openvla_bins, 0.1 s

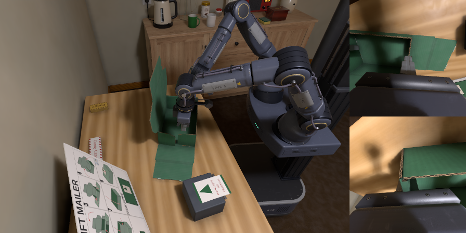R 50 -52 1135, -30 67 68, -12 68 -73, 9. L 37 47 891, -1 67 74, -13 74 -66, 0. Base. Camera 758, -1 -73 -68

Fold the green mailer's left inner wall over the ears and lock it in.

128 128 128 128 128 128 0 123 139 116 136 127 129 0 128 128 128
